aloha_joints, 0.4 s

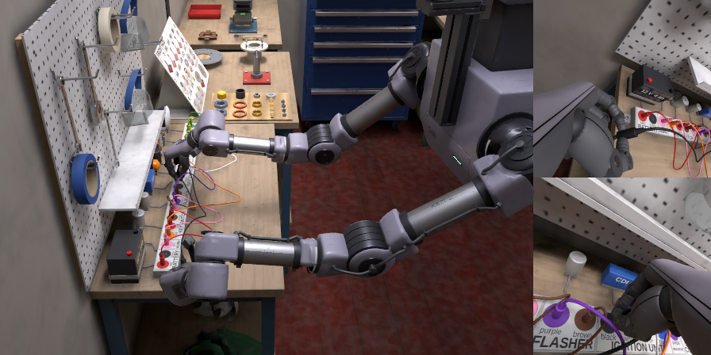R joints 37 15 61 -4 -62 28, 667 -463 63, 6 -1 -100, 84 -53 5, 0, tips 13 40 124, 20 48 124, 5 60 128, -12 44 55, -28 40 50. L joints 48 -9 51 39 -76 37, 673 1 119, -29 -86 -42, -86 5 51, 1, tips 16 -34 108, 22 -56 109, 5 -45 63, -12 -43 56, -28 -40 51. Torso joints 523. Base. Camera 676 949 1000, -16 -81 -56, -98 19 0
[0.845, -0.154, 0.895, 0.675, -1.333, 0.647, 0.01, 0.016, -0.034, 0.108, 0.022, -0.056, 0.109, 0.005, -0.045, 0.063, -0.012, -0.043, 0.056, -0.028, -0.040, 0.051, 0.644, 0.265, 1.062, -0.075, -1.081, 0.494, 0.00, 0.013, 0.040, 0.124, 0.020, 0.048, 0.124, 0.005, 0.060, 0.128, -0.012, 0.044, 0.055, -0.028, 0.040, 0.050, 0.523, 0.000, 0.000, 0.000]

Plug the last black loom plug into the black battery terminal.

[0.846, -0.154, 0.894, 0.675, -1.333, 0.647, 0.00, 0.017, -0.041, 0.105, 0.022, -0.050, 0.107, 0.005, -0.045, 0.063, -0.012, -0.042, 0.056, -0.028, -0.041, 0.051, 0.644, 0.258, 1.064, -0.084, -1.084, 0.497, 0.00, 0.016, 0.051, 0.120, 0.021, 0.044, 0.123, 0.005, 0.045, 0.122, -0.012, 0.044, 0.055, -0.028, 0.040, 0.050, 0.523, 0.000, 0.000, 0.000]
